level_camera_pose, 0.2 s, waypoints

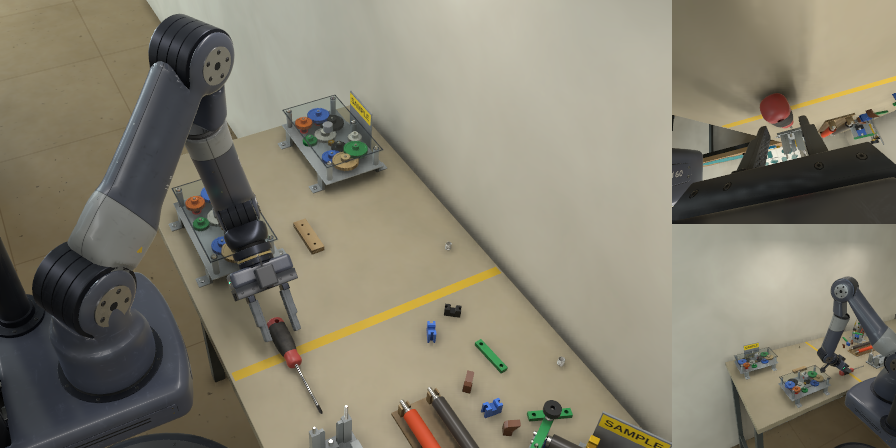R -101 1048 815, 35 64 -69, 89 0 45, 44. Base. Camera 1907, 0 70 72, 100 1 0
R475762454535564431589500545044 B500500500

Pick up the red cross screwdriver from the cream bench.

R475766454
